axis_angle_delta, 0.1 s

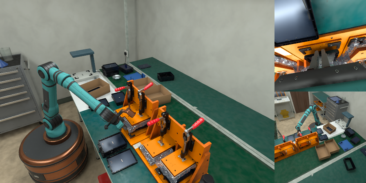R 546 -606 59, 56 -2 -83, -1 100 -3, 9. Base. Camera 168 -1445 967, 42 73 -54, 86 -51 -1

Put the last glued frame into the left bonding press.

position: -0.1 0.0 -0.3; rotation: -0.75 0.29 -0.60 0.8; gripper: 0.0
base: 0.0 0.0 0.0
